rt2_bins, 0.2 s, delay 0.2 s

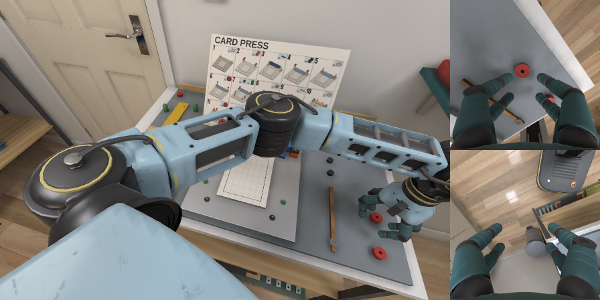R 336 -325 152, 0 1 -100, -13 99 1, 70, tips 19 -43 131, 19 43 131, -19 43 131, -19 -43 131. L 502 -64 51, 0 0 -100, -23 -97 0, 37, tips 19 26 131, 19 -27 131, -19 -27 131, -19 26 131. Base. Head 47 50. Camera 106 54 534, 44 47 -77, 73 -68 0

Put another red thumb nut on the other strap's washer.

0 128 128 128 128 128 128 95 128 128 128 128 128 128 128 128 128 128 128 128 130 130 122 128 128 130 170 128 128 128 128 128 128 128 128 128 128 128 128 128 128 128 128 128
